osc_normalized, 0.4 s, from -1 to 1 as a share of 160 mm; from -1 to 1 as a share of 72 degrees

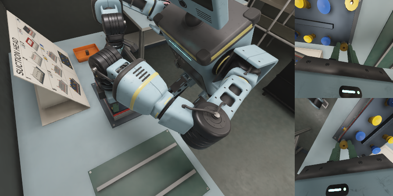R 441 -96 88, 0 -1 -100, 61 79 -1, 24. L 540 95 89, 0 1 -100, 8 100 1, 23. Base. Camera 627 440 589, -34 -50 -79, -86 50 6

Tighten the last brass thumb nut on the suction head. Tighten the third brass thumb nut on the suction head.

[-0.003, 0.000, -0.001, 0.002, -0.008, -0.512, 0.67, 0.000, 0.000, 0.000, 0.002, 0.003, -0.508, 0.66, 0.000, 0.000, 0.000]
